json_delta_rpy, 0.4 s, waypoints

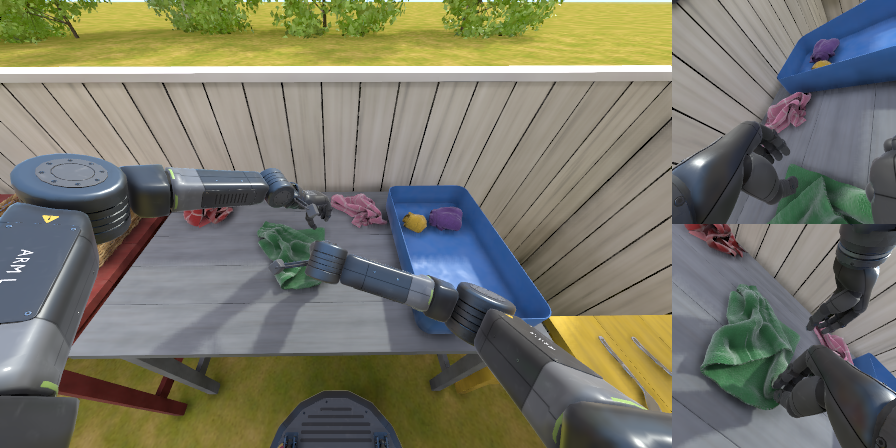R 457 47 834, 3 0 -100, 99 13 3, 0, tips 15 39 124, 22 52 126, 4 51 125, -13 47 121, -28 49 109. L 600 52 887, 5 -5 -100, -74 67 -7, 32, tips 15 -24 124, 21 -70 125, 4 -71 125, -12 -71 122, -28 -73 109. Base. Head 0 43. Camera 96 0 1386, 70 0 -71, 0 -100 0

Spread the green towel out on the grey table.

{"right": {"position": {"x": -0.3, "y": 0.2, "z": 0.0}, "rotation": {"roll": 0.1, "pitch": 0.0, "yaw": 0.0}, "thumb": {"thumb_x": 4.3, "thumb_y": 32.5, "thumb_z": -18.1}, "index": {"index_x": -3.2, "index_y": -21.2, "index_z": -10.5}, "middle": {"middle_x": 1.1, "middle_y": -10.2, "middle_z": -5.7}, "ring": {"ring_x": 0.0, "ring_y": 0.3, "ring_z": 0.0}, "little": {"little_x": 0.1, "little_y": 0.5, "little_z": 0.0}}, "left": {"position": {"x": 17.4, "y": 6.6, "z": -17.1}, "rotation": {"roll": 0.2, "pitch": 0.1, "yaw": -5.1}, "grip": 0.31, "thumb": {"thumb_x": 0.0, "thumb_y": -1.0, "thumb_z": 0.0}, "index": {"index_x": 0.0, "index_y": 1.0, "index_z": 0.0}, "middle": {"middle_x": 0.0, "middle_y": 0.5, "middle_z": -0.2}, "ring": {"ring_x": 0.0, "ring_y": 1.0, "ring_z": 0.0}, "little": {"little_x": 0.1, "little_y": 0.2, "little_z": 0.0}}}
